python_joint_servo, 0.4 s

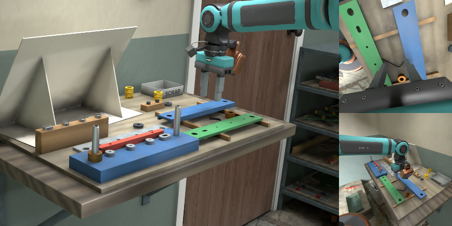R joints -18 -4 105 1 79 88, 582 173 101, 0 1 -100, 94 34 0, 46. Base. Camera -734 896 493, 87 -39 -29, -39 -92 7
arm.servo_j([-0.316, -0.077, 1.838, 0.010, 1.375, 1.537])
arm.gripper.move(0.046)
base.move(0.000, 0.000, 0.000)

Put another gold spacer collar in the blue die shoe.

arm.servo_j([-0.152, -0.048, 1.863, 0.001, 1.325, 1.309])
